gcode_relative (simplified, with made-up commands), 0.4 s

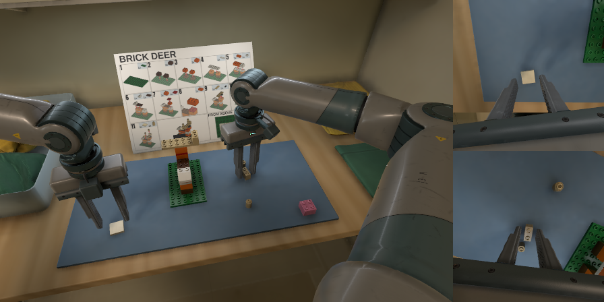R 620 -284 29, 0 0 -100, -32 95 0, 32. L 480 47 53, 0 0 -100, 24 -97 0, 47. Camera 94 -183 585, 74 -7 -67, -10 -100 -1

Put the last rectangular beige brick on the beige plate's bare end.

T1 G91 G1 X0.8 Y-0.2 Z-0.1 A0.0 B0.0 C0.0 S0.0
